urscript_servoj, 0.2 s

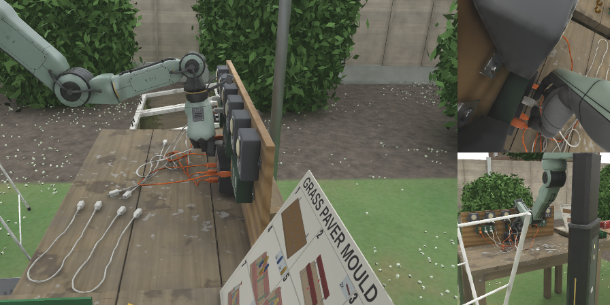R joints 36 40 69 -5 -101 96, 642 -388 125, 47 32 -83, -52 -66 -55, 6, tips 18 39 127, 25 74 130, 8 54 76, -14 51 68. Torso joints 659. Base. Camera -86 -1376 613, 58 72 -38, 79 -62 3
servoj([0.6294, 0.6929, 1.2045, -0.0802, -1.7637, 1.6839])
rq_move(243)
set_thumb([0.018, 0.039, 0.127])
set_index([0.025, 0.074, 0.130])
set_middle([0.008, 0.054, 0.076])
set_ring([-0.014, 0.051, 0.068])
set_torso([0.659])
set_base([0.000, 0.000, 0.0000])

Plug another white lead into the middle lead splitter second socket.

servoj([0.6315, 0.6748, 1.2380, -0.0786, -1.7804, 1.6800])
rq_move(227)
set_thumb([0.022, 0.034, 0.128])
set_index([0.024, 0.078, 0.130])
set_middle([0.008, 0.054, 0.084])
set_ring([-0.013, 0.048, 0.076])
set_base([0.000, 0.000, 0.0001])
